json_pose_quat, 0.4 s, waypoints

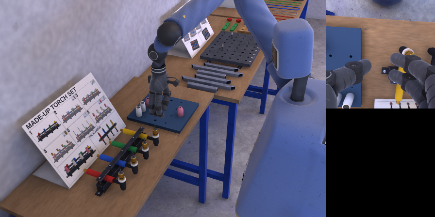R 584 -38 138, -3 5 -100, -8 100 5, 29, tips 0 -27 177, 15 25 178, -15 25 178. Base. Camera -79 963 998, 45 -68 -58, -86 -52 -5
{"arm": {"position": [0.584, -0.038, 0.138], "rotation": [0.015, 0.040, -0.999, -0.026], "gripper": 0.029, "thumb": [0.000, -0.027, 0.177], "index": [0.015, 0.025, 0.178], "middle": [-0.015, 0.025, 0.178]}, "base": [0.000, 0.000, 0.000]}

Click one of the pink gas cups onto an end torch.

{"arm": {"position": [0.585, -0.194, 0.080], "rotation": [0.002, 0.046, -0.999, -0.002], "index": [0.015, 0.024, 0.178], "middle": [-0.015, 0.024, 0.178]}}
